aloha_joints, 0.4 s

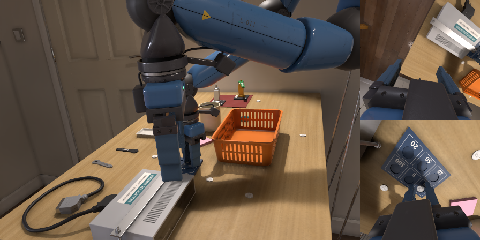R joints -23 29 40 0 -69 -14, 528 -22 20, 0 0 -100, 60 -80 0, 29. L joints 18 21 92 0 -112 -18, 528 358 231, 0 0 -100, 0 -100 0, 94. Torso joints 831. Base. Camera 473 780 443, 9 -94 -34, -99 -6 -10
[0.308, 0.359, 1.600, 0.000, -1.960, -0.308, 1.00, -0.408, 0.499, 0.699, -0.001, -1.201, -0.239, 0.31, 0.831, 0.000, 0.000, 0.000]

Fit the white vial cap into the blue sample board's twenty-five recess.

[0.308, 0.359, 1.602, 0.000, -1.961, -0.308, 1.00, -0.408, 0.438, 0.896, -0.001, -1.336, -0.239, 0.64, 0.831, 0.000, 0.000, 0.000]
